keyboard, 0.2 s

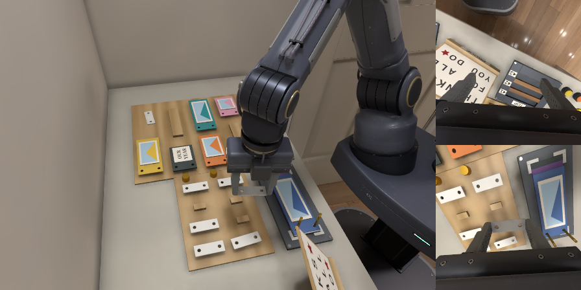R 83 475 362, 0 100 0, 100 0 3, 58. L 307 354 61, 0 100 0, 56 0 -83, 110. Base. Camera 551, 2 70 71, 100 -3 0

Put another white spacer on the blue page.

R> d41 r5 s19 q4 x5
